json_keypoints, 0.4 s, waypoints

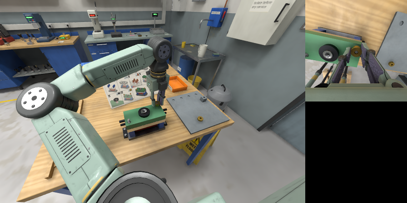R 582 -172 147, 0 0 -100, 21 -98 0, 27. Base. Camera 234 -28 496, 69 -24 -68, -33 -94 0
{"arm": {"points": [581.9, -172.9, 267.2, 577.1, -149.4, 147.2, 587.1, -195.5, 147.1]}, "base": [0.0, 0.0, 0.000]}

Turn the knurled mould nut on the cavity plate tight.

{"arm": {"points": [580.7, -173.0, 267.1, 595.1, -157.2, 147.1, 567.5, -188.4, 147.0]}, "base": [-0.1, -0.2, 0.000]}
